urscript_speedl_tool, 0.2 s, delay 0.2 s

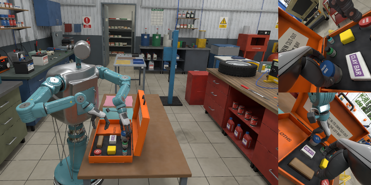R -224 623 1074, 1 100 0, 100 -1 3, 51, tips 15 14 124, 21 79 126, 4 80 126. L -75 703 1138, 2 100 2, -54 -1 84, 50, tips 16 -14 124, 21 -80 125, 4 -80 126. Base. Camera 1580, 1 34 94, 100 -3 0

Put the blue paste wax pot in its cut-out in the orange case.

speedl(in_tool([0.000, 0.000, 0.000, 0.00, 0.00, 0.00]), a=5) # right
rq_move(120) # right
set_thumb([0.000, 0.000, 0.000]) # right
set_index([0.000, 0.000, 0.000]) # right
set_middle([0.000, 0.000, 0.000]) # right
speedl(in_tool([-0.001, 0.001, 0.052, 0.00, 0.00, 0.00]), a=5) # left
rq_move(161) # left
set_thumb([0.000, 0.000, 0.000]) # left
set_index([0.000, 0.000, 0.000]) # left
set_middle([0.000, 0.000, 0.000]) # left
set_base([0.000, 0.000, 0.00])
